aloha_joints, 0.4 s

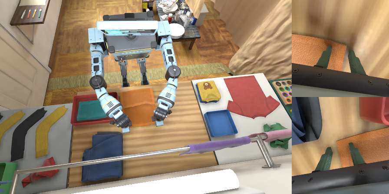R joints 118 8 -89 39 89 -89 -59, 674 -131 794, -6 1 -100, -100 0 6, 43. L joints 117 5 -88 39 87 -90 -55, 667 102 794, -6 0 -100, 100 1 -6, 43. Torso joints 320. Base. Camera 941 -54 1835, -42 9 -90, 17 98 2
[2.043, 0.088, -1.531, 0.687, 1.522, -1.563, -0.965, 0.39, 2.052, 0.137, -1.554, 0.687, 1.547, -1.551, -1.024, 0.39, 0.320, 0.000, 0.000, 0.000]

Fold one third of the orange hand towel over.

[2.036, 0.092, -1.528, 0.693, 1.526, -1.566, -0.964, 0.29, 2.048, 0.139, -1.555, 0.696, 1.546, -1.553, -1.011, 0.30, 0.320, 0.000, 0.000, 0.000]
